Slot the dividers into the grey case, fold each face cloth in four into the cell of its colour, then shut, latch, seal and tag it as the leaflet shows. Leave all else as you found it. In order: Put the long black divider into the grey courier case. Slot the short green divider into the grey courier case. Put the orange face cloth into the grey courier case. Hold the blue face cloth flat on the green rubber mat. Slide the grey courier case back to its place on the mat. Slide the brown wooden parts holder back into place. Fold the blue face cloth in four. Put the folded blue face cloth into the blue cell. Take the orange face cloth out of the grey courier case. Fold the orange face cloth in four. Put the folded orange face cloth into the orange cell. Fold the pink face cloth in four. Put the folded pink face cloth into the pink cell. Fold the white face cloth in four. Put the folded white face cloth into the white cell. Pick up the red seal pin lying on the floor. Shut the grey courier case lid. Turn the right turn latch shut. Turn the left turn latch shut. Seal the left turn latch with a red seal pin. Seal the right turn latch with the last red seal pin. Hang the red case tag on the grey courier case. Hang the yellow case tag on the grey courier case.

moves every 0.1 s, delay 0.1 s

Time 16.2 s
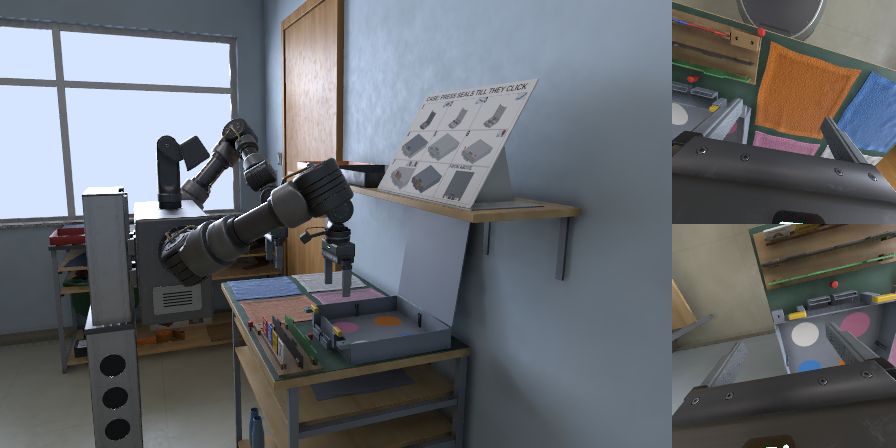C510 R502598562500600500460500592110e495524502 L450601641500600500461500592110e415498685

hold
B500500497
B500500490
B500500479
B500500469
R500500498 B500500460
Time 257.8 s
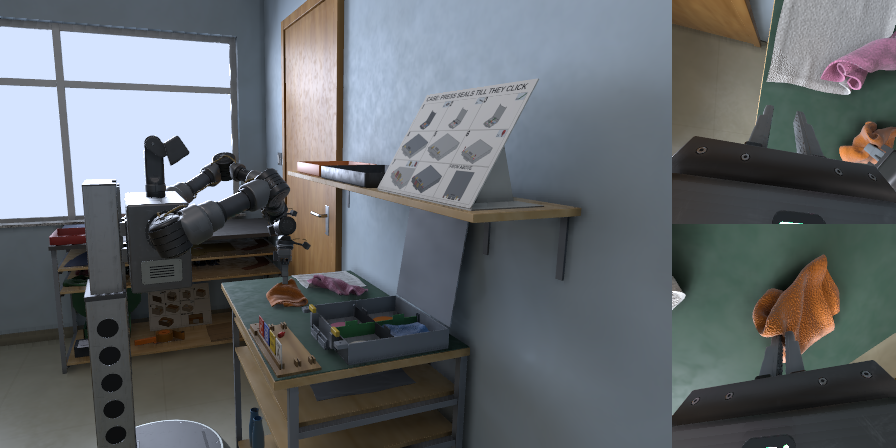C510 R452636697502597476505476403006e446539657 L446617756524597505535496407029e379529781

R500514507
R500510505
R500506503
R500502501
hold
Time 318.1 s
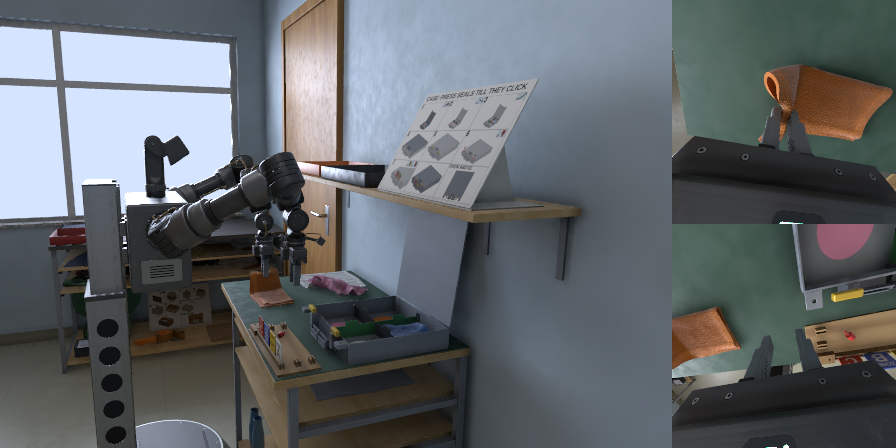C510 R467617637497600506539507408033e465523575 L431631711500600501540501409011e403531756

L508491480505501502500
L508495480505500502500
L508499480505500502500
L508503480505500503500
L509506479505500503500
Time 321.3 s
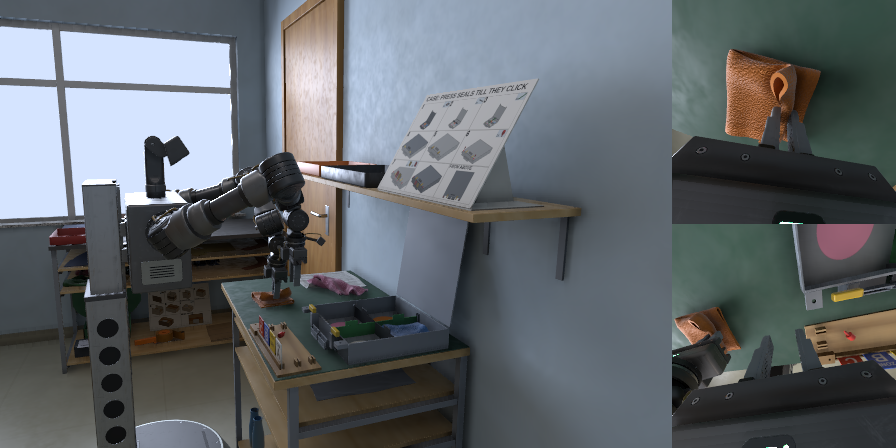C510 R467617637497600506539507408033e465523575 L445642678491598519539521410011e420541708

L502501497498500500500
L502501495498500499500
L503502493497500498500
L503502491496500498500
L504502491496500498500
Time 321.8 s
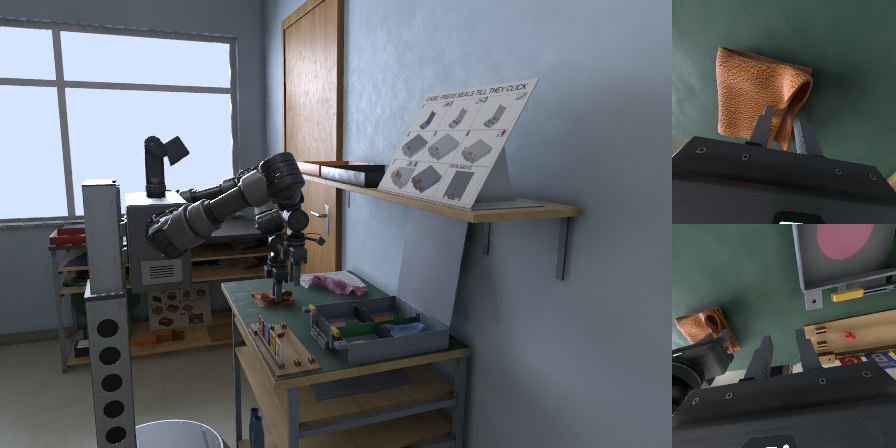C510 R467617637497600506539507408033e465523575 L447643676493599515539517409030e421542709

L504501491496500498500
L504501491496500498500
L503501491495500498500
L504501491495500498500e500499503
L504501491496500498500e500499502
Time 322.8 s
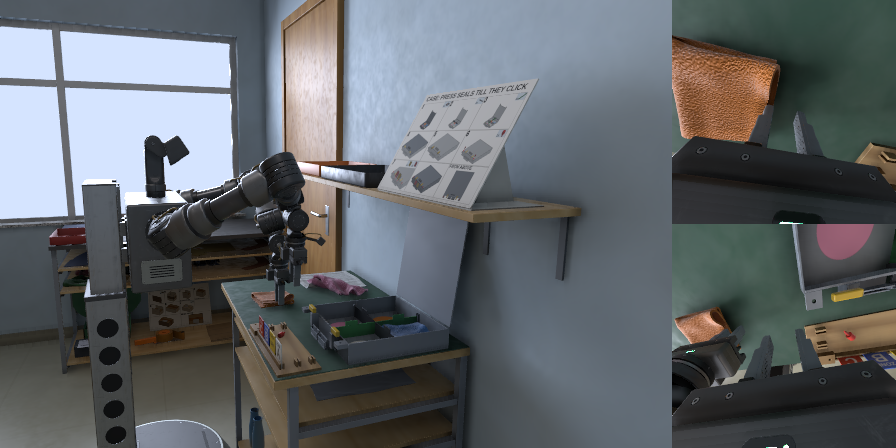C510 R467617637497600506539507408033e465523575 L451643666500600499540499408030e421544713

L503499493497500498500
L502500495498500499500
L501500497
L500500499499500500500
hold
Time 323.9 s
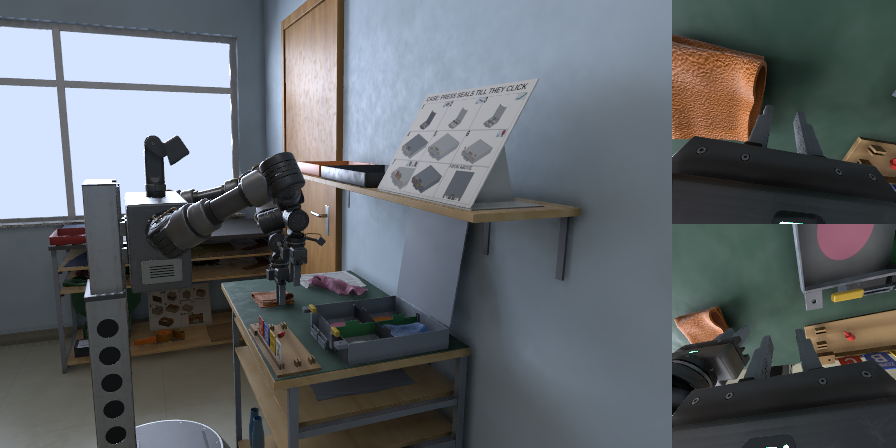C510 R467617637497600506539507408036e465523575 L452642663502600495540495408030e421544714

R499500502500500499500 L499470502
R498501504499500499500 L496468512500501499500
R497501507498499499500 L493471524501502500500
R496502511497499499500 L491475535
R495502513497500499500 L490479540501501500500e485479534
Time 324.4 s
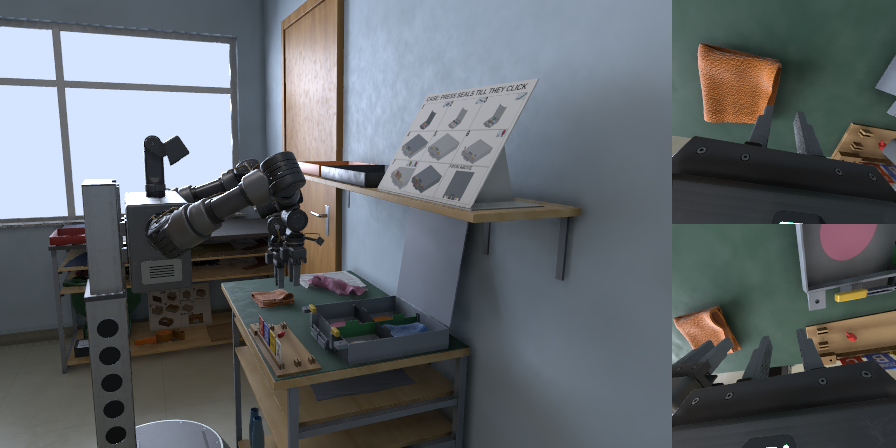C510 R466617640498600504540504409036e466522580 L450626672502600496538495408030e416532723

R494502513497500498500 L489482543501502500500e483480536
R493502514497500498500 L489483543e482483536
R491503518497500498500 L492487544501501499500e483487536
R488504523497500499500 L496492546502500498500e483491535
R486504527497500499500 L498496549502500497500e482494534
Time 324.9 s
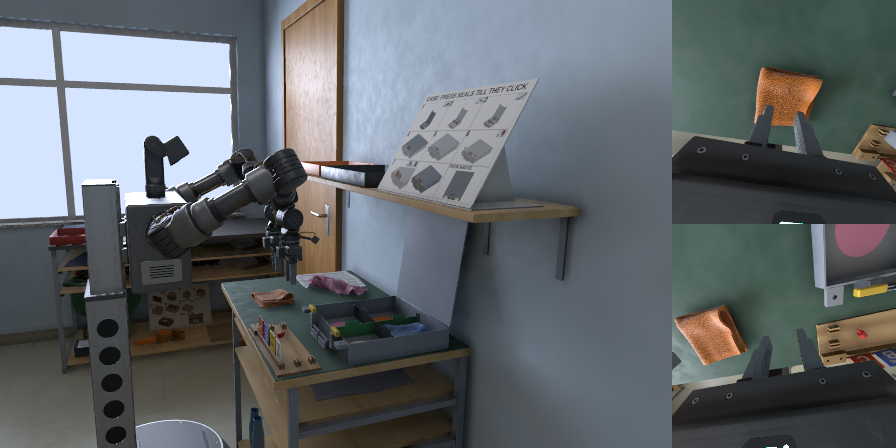C510 R461619648501600498540498408036e465521594 L445619695504600498536496407030e407524742

R485505529497500499500 L498498549502500496500e481495534
R485505529497500498500 L498497548502500495500
R485505529497500498500 L498497548502500495500
R485505529497500498500e489500540 L499498548503500496500
R485505529497500499500 L499498548503500496500
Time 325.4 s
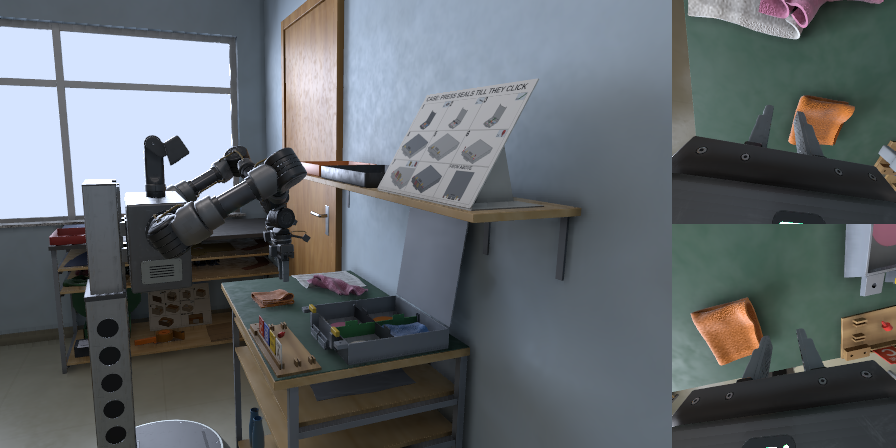C510 R454621662504600493540492409036e463521611 L444618718512599501536496407030e399523756

R485506529497500499500 L499498546502500496500
R484508530497500499500 L500498544502500496500
R482513533497500498500 L501500540502500496500e481501521
R482517536497500498500 L503502534501500496500e484502517
R481519537497500498500 L504503532501499497500
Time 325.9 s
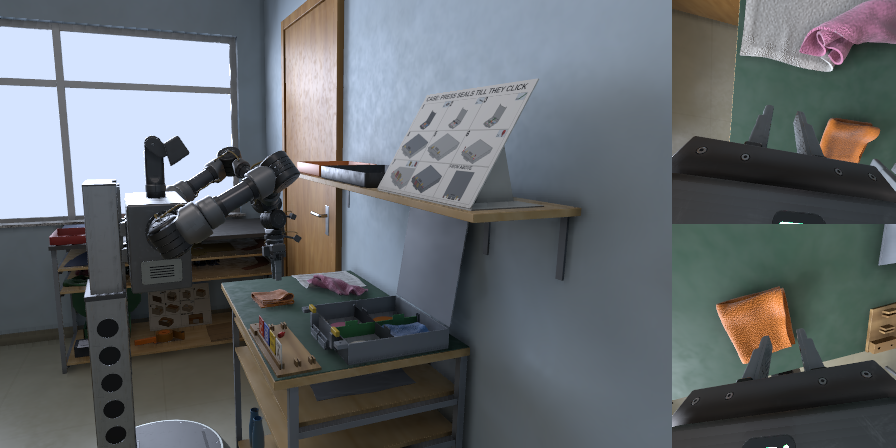C510 R446626678506599487540486409036e456524633 L444617740518598504535497407030e387524770

R481519537497500498500 L504504530501499497500
R482518533497500499500 L503503527501500497500
R485516529498500499500 L502503524
R490511520499500499500 L502502517501500498500
R494507512499500499500 L502501509
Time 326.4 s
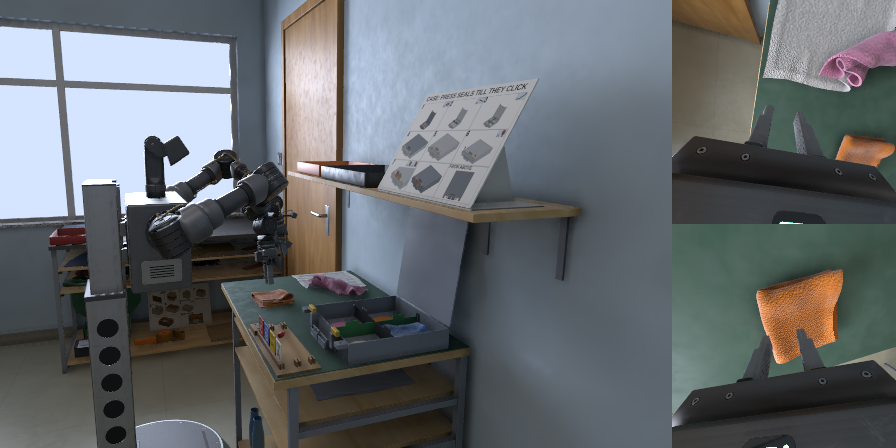C510 R436636696509598482539479410036e443535657 L446619755523597505536496407030e380527778

R498503505 L501500503
hold
hold
hold
R500500500500500500505
R500502500
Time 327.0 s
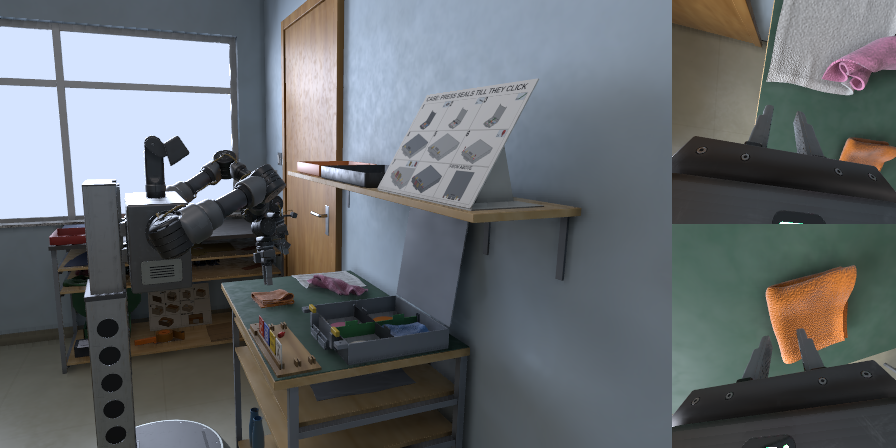C510 R436636697509598481539479410036e442536658 L446619756524597506536497407030e380527779

R500504499
R500505499
R500506499
R500508499
R500509499
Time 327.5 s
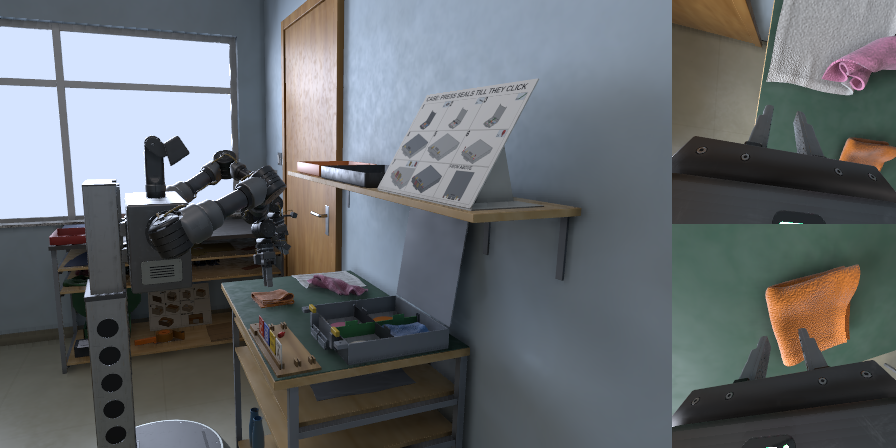C510 R436638697509598481539479410041e442537659 L446619756524597506536497407030e380527779

R501509499
R501508499499501500500e503509501
R500508498e504511501
R500508499e504511501
R500506499
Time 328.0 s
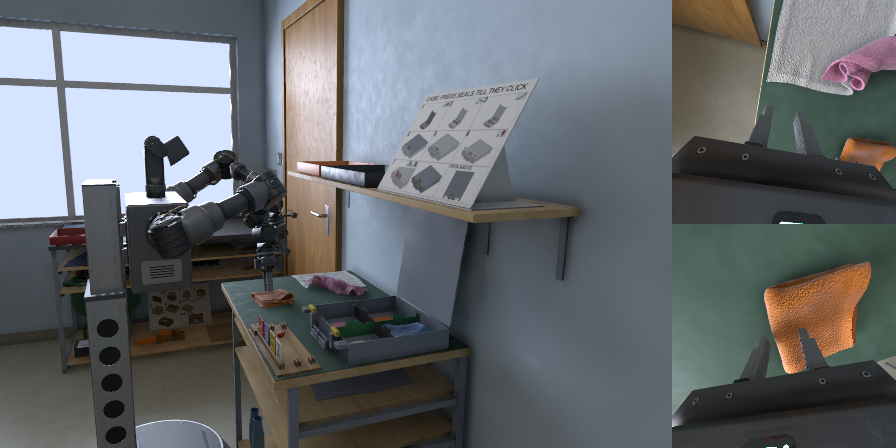C510 R436643697509598480538478410041e444543660 L446619756524597506536497407030e380527779

R500504499
R500502499
R500501500
hold
hold
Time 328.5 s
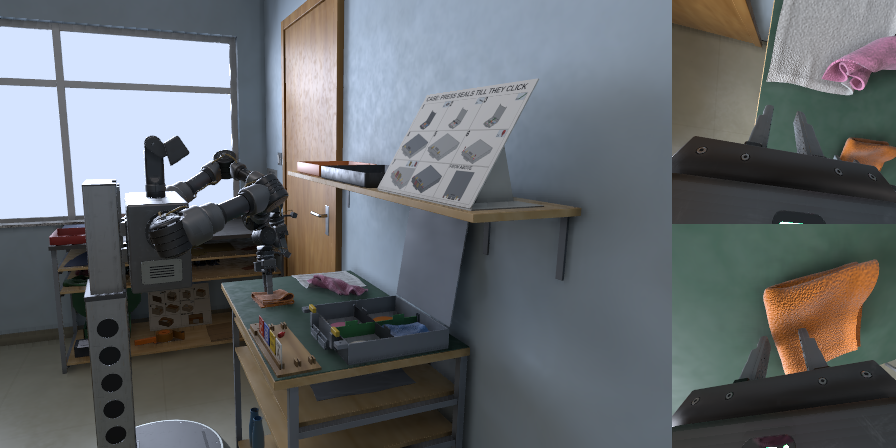C510 R436645696509598480538478410041e444544660 L446619756524597506536497407030e380527779

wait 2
R501502499
R501503499
R500503499
R500503499
R500503499
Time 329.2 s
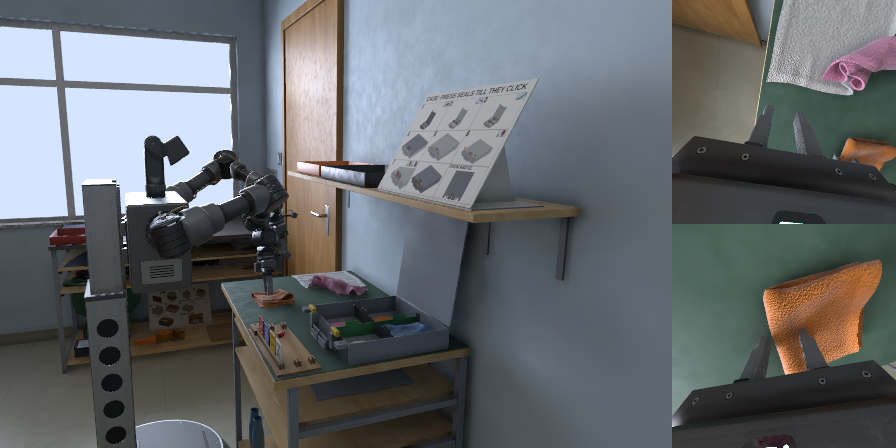C510 R436646696509598480538478410041e444545660 L446619756524597506536497407030e380527779

R501503499
hold
R500502499 L500500500
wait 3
R501502499500500500497
R501502498
R501501498501500500500
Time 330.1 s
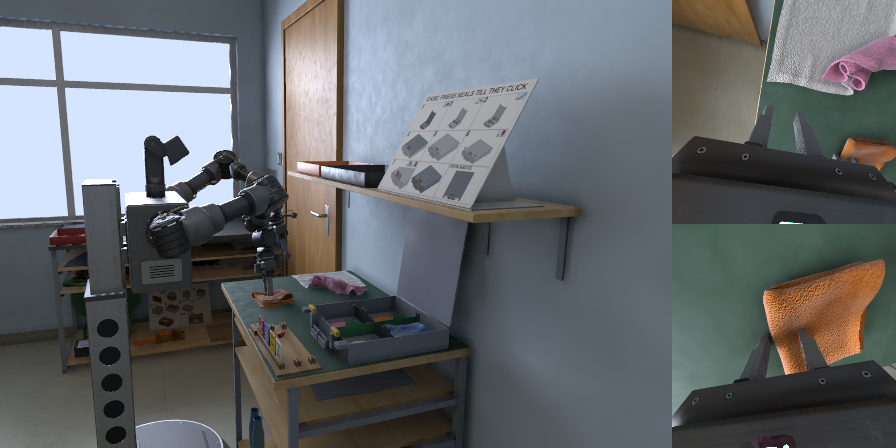C510 R436647696509598480538478410041e444545660 L446619756524597506536497407030e380527779

R501501498502500501497
R501502498
R501502498501500500497
R501502498501500500500
R500502499501500501497
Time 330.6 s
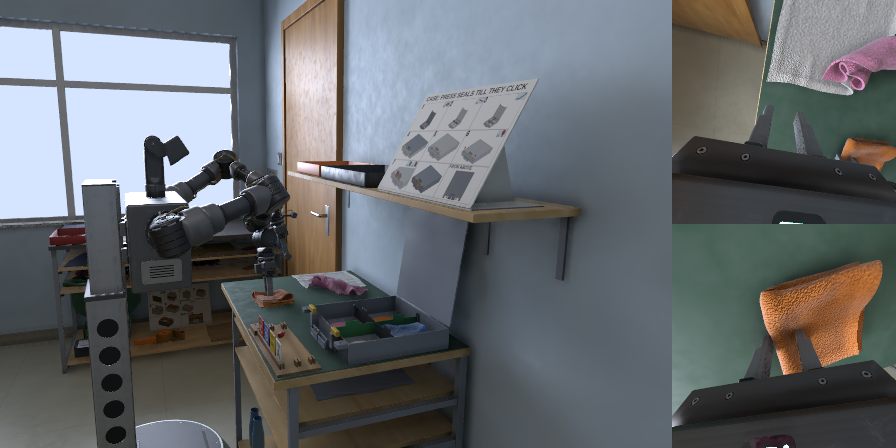C510 R437647695509598481538479410032e446545658 L446619756524597506536497407030e380527779

R501503498501500501500
R501503499502499501497
hold
R500503499501500501497
R501503499501500501500
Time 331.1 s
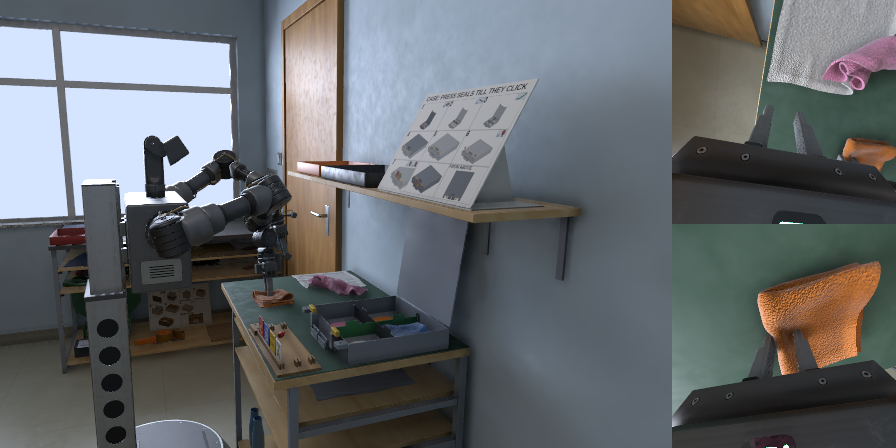C510 R437647695508598483539481410027e447545657 L446619756524597506536497407030e380527779

R500503499502500501497
hold
R500503499502500500497
R501503499
R501503499501500501500
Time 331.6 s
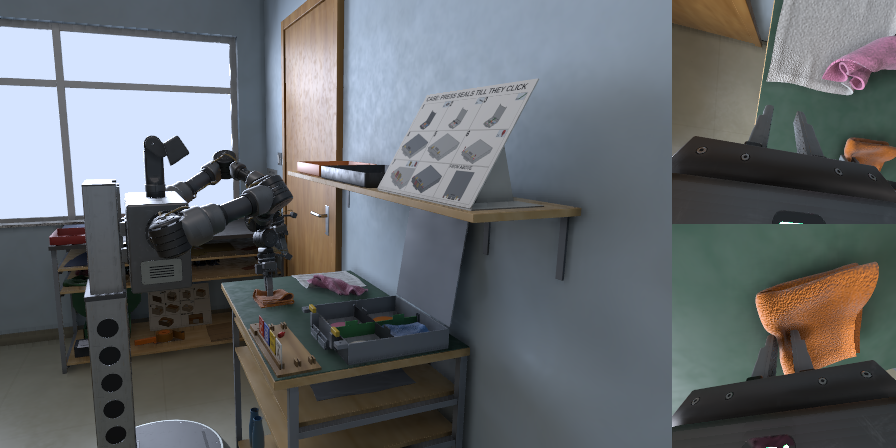C510 R437646694508599485539483409020e449545656 L446619756524597506536497407030e380527779

R501503498
R501503498501500501500
R501503498501500501497
R501503497501500501496
hold
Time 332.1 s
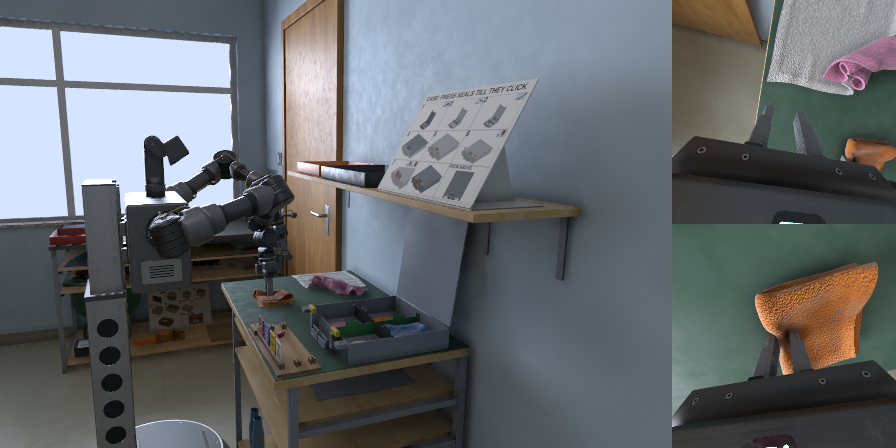C510 R437646694506599487539485409017e451544654 L446619756524597506536497407030e380527779

hold
R501504498500500500500
hold
hold
R501504498500500500497
hold
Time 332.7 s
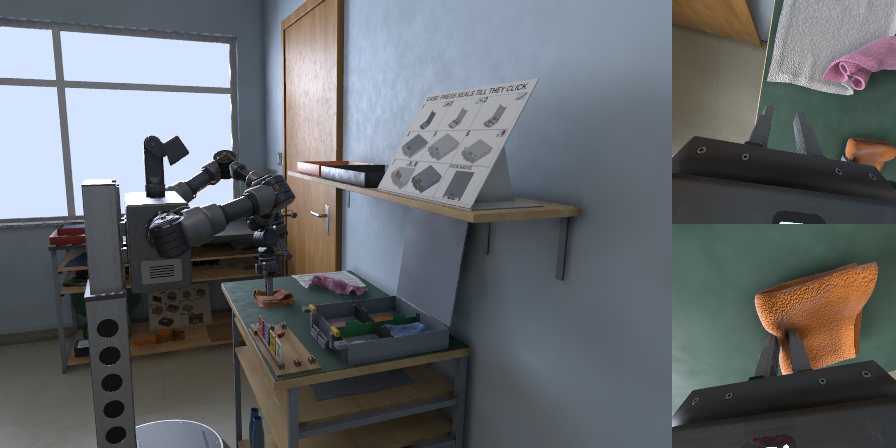C510 R437646694506599488539486409017e451544653 L446619756524597506536497407030e380527779

hold
R501504497499500500497
hold
R500504498499500500497
R500504499
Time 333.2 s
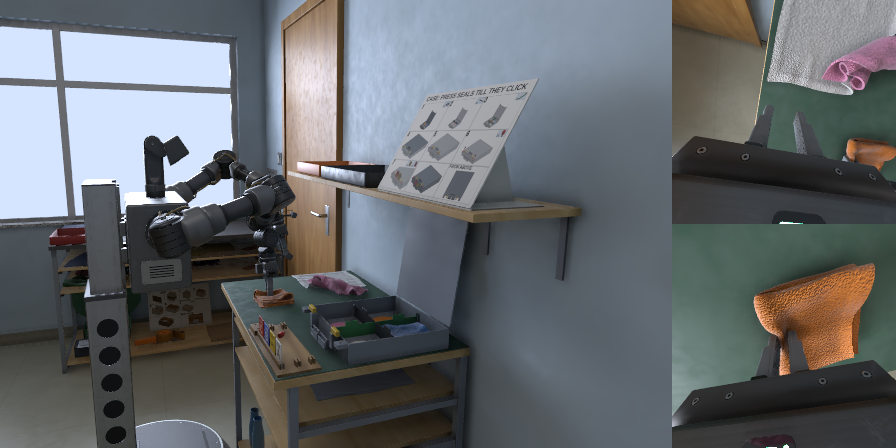C510 R438646693506599487539486409012e451544653 L446619756524597506536497407030e380527779

R500505500500499500497
hold
hold
hold
R500502500
R500499499
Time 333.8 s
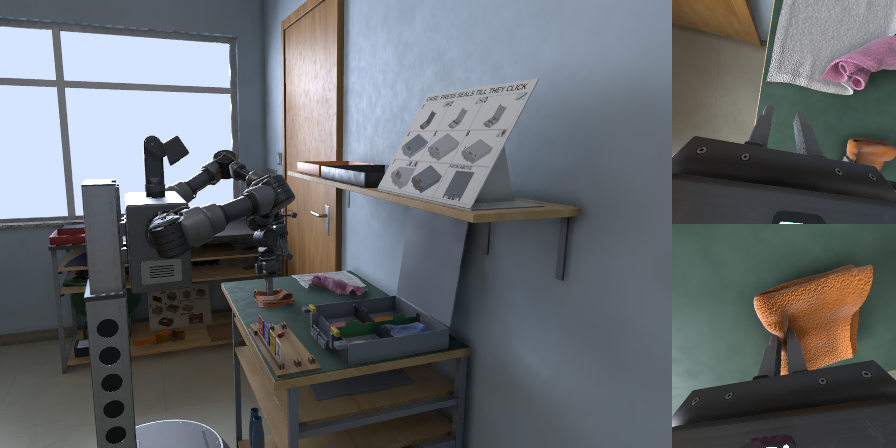C510 R438646693507599487539486409010e451544653 L446619756524597506536497407030e380527779

R500494499501500501500
R501488498
R501481497501500501500
R502478497501500501500
R502477496501500501500
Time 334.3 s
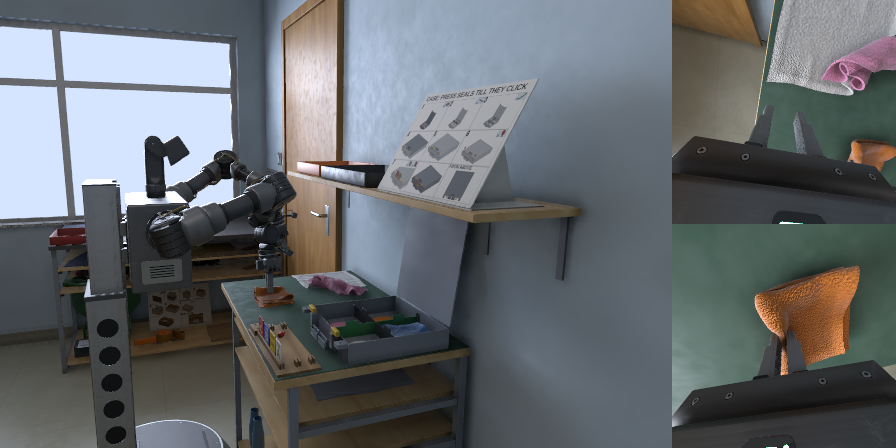C510 R438641693505599488539487409010e452540650 L446619756524597506536497407030e380527779

R503477495502499501500
R504478493
R505479492502499501500
R505479492
R505479492502499501500
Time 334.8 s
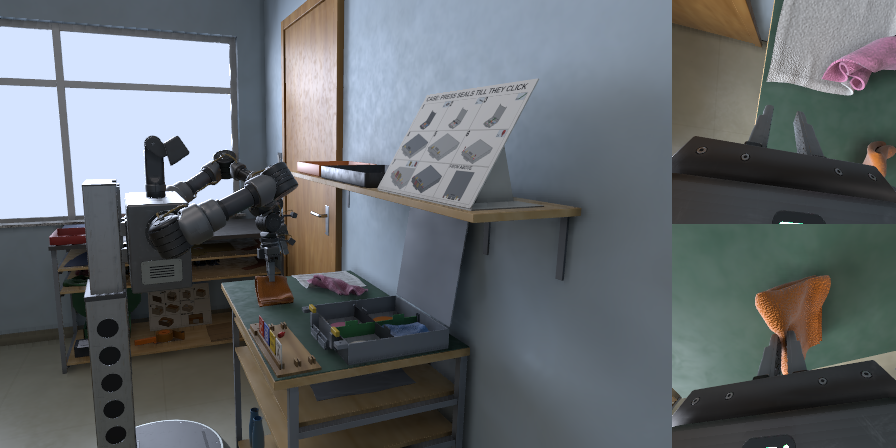C510 R440628689504600492541491409010e455531641 L446619756524597506536497407030e380527779

R505479492502499501500
R505479492502499501500
R504482492501499501500e500485485
R504484493501499501500
R503489496
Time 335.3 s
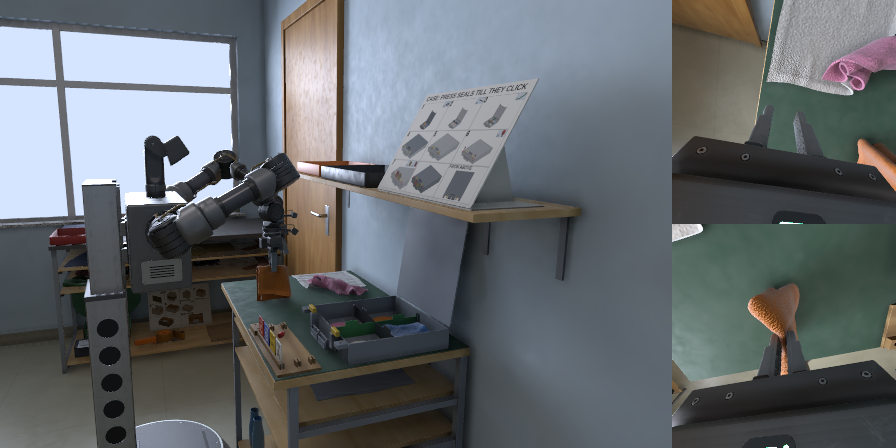C510 R443619685502600495542494409010e456525634 L446619756524597506536497407030e380527779

R502493498
R500497499
hold
hold
hold
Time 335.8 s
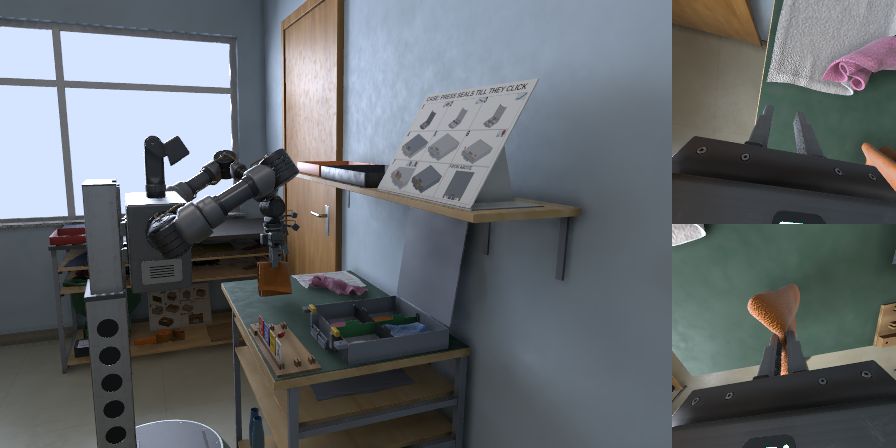C510 R443615684502600495542495410010e456522631 L446619756524597506536497407030e380527779

hold
hold
hold
hold
hold
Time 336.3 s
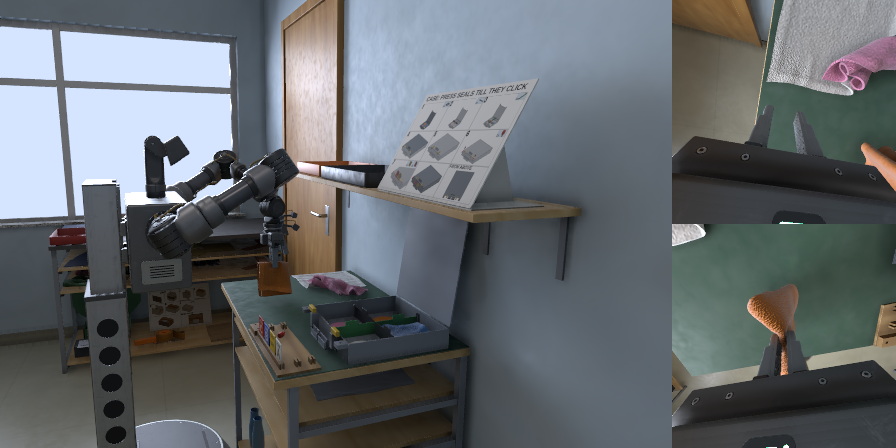C510 R443615684502600495542495410010e456522631 L446619756524597506536497407030e380527779

hold
hold
hold
hold
hold
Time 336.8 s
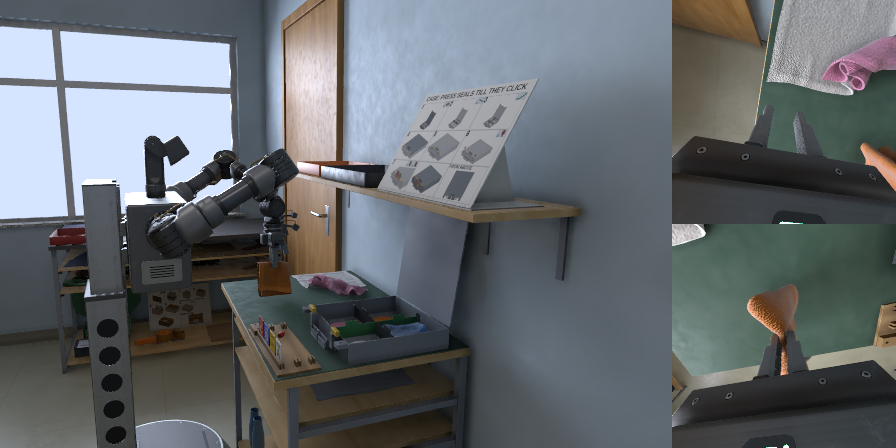C510 R443615684502600495542495410010e456522631 L446619756524597506536497407030e380527779

hold
hold
hold
hold
hold
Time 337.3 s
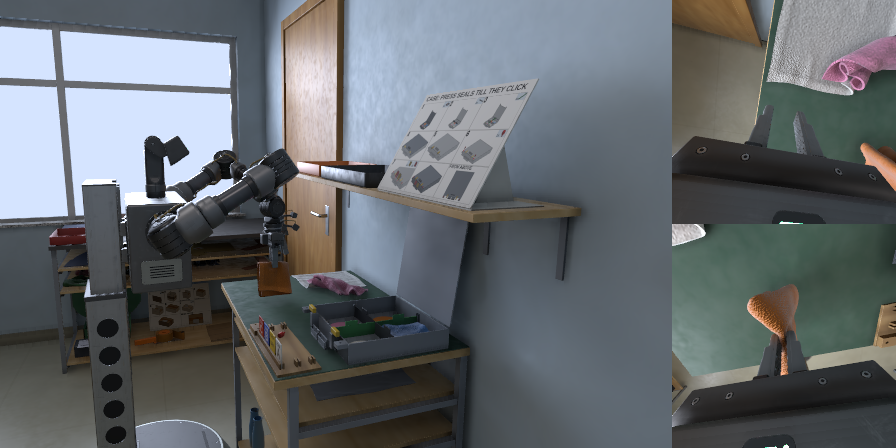C510 R443615684502600495542495410010e456522631 L446619756524597506536497407030e380527779

hold
hold
hold
hold
hold
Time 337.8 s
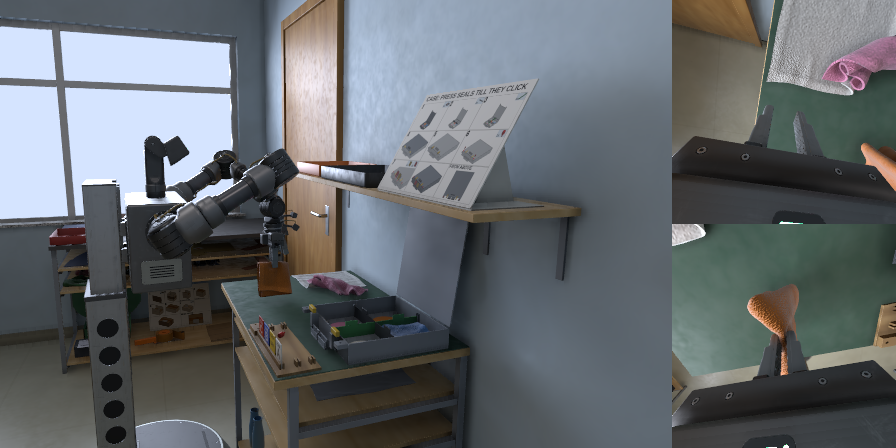C510 R443615684502600495542495410010e456522631 L446619756524597506536497407030e380527779

hold
hold
hold
hold
hold
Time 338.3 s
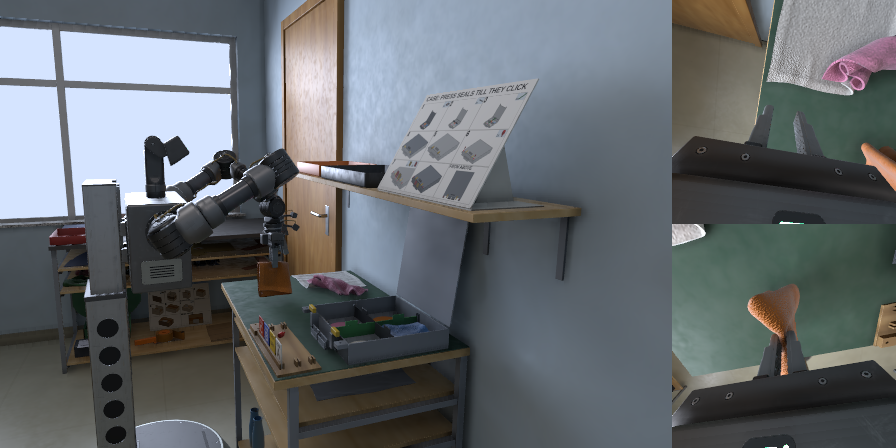C510 R443615684502600495542495410010e456522631 L446619756524597506536497407030e380527779

hold
hold
hold
hold
hold
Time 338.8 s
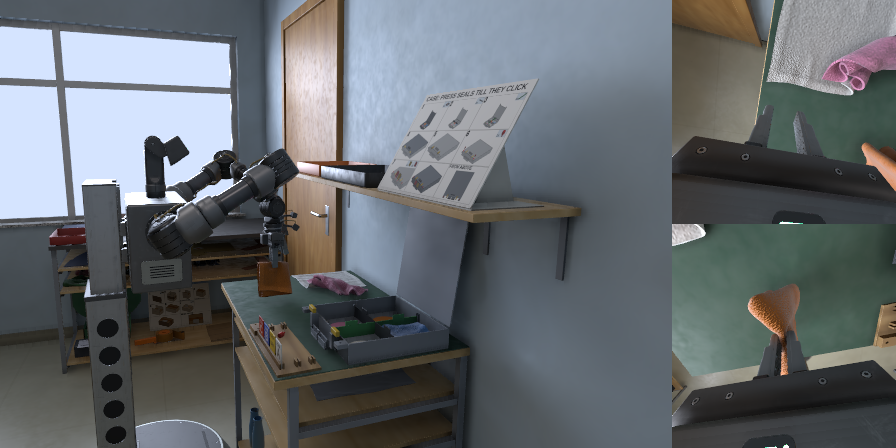C510 R443615684502600495542495410010e456522631 L446619756524597506536497407030e380527779

hold
hold
hold
hold
hold
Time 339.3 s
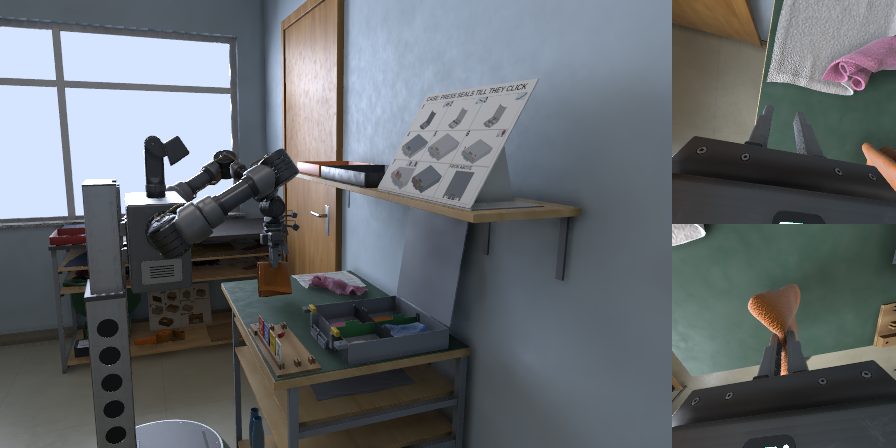C510 R443615684502600495542495410010e456522631 L446619756524597506536497407030e380527779

hold
hold
R502498498500498500500
R505496496500496499500
R510493492499493499500
R515490488498489498500
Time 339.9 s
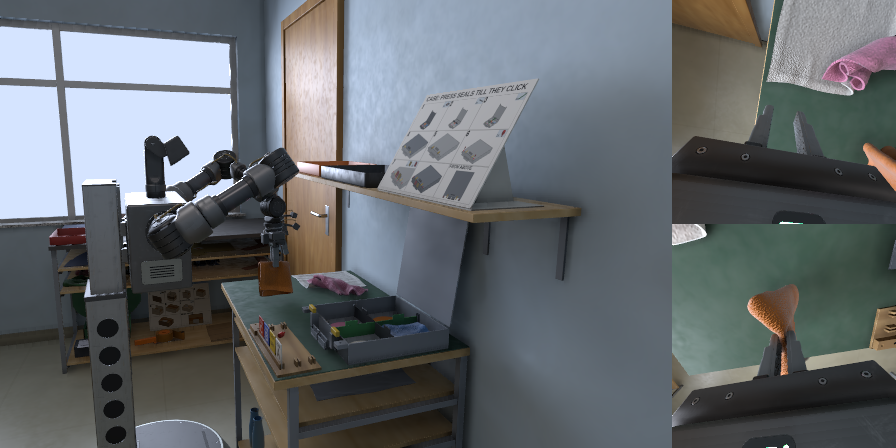C510 R445614683503600495547494412010e456521630 L446619756524597506536497407030e380527779

R519488485498486498500
R521486483497484498500
R522485482497484497500
R523485482497484497500
R523485483497484497500
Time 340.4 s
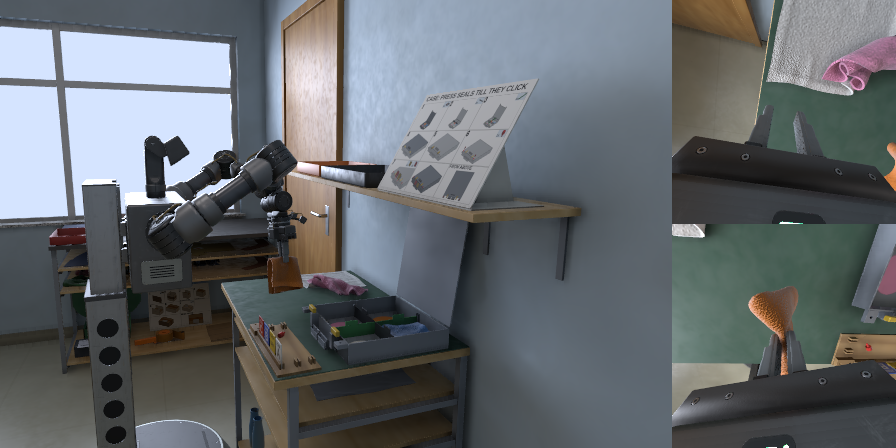C510 R455608675509599492567488426010e455516624 L446619756524597506536497407030e380527779

R523485483497483497500
R523488483497484495500
R524492484497485494500e495489489
R525496485497486492500
R526498485497486490500
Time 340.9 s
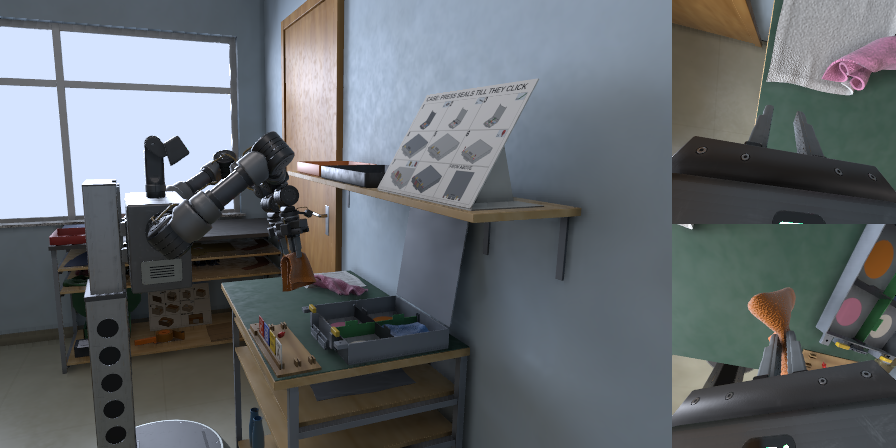C510 R469602666521597491584477451010e453509615 L446619756524597506536497407030e380527779

R525499485497486490500
R525499485497487490500
R526499485497487489500
R526499485497487489500
R526499485497486490500
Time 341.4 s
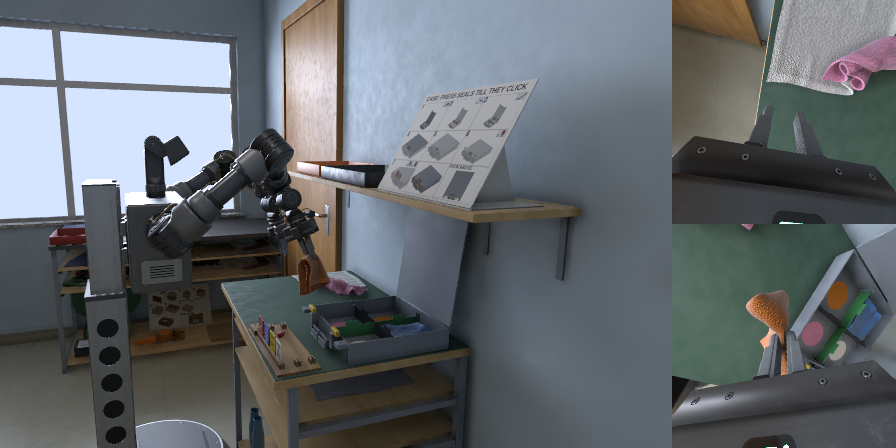C510 R483602658540591493587460473010e454508610 L446619756524597506536497407030e380527779

R526499485497486490500
R526498486498487490500
R525498486498487490500
R525499486497487490500e511510477
R525499486497487489500e513513475
